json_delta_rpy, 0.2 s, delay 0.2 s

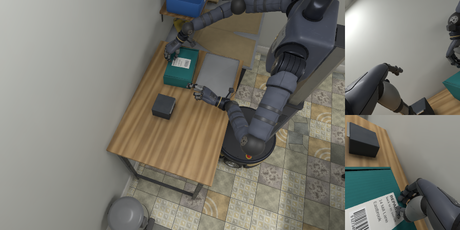R 656 21 100, 2 2 -100, 65 76 3, 13, tips 15 33 124, 21 60 125, 4 61 125, -12 61 122, -27 63 109. L 428 260 181, 87 0 -50, -50 -1 -87, 96, tips 15 12 123, 24 -106 124, 6 -106 125, -10 -40 66, -21 -39 60. Base. Camera 258 923 1217, 19 -42 -89, -92 -39 -1

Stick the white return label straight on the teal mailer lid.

{"right": {"position": {"x": -3.6, "y": -1.0, "z": 0.5}, "rotation": {"roll": -0.2, "pitch": 0.0, "yaw": 0.0}, "grip": 0.18}}
